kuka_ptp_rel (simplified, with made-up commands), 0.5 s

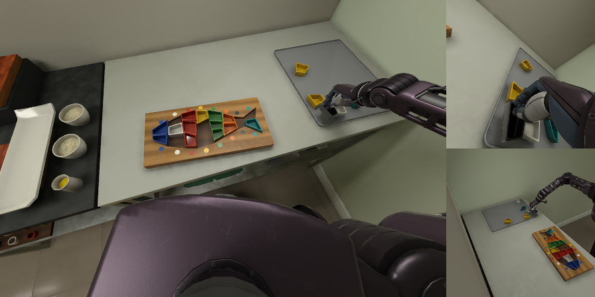R joints 101 73 -120 99 69 -34 32, 524 -344 65, 5 1 -100, 99 13 5, 0, tips 12 33 104, 19 44 105, 5 44 105, -8 34 52, -17 33 46. Torso joints 665. Base. Camera 110 3 504, 41 5 -91, 11 -99 0

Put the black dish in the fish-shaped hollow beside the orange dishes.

PTP_REL {A1 0.45, A2 0.26, A3 0.35, A4 0.23, A5 0.58, A6 -0.70, A7 -0.56}
GRIP(0.2)
SET_thumb({thumb_x -1.0, thumb_y 0.3, thumb_z 0.3})
SET_ring({ring_x 0.3, ring_y 0.8, ring_z -3.2})
SET_little({little_x -0.5, little_y 1.1, little_z -2.1})
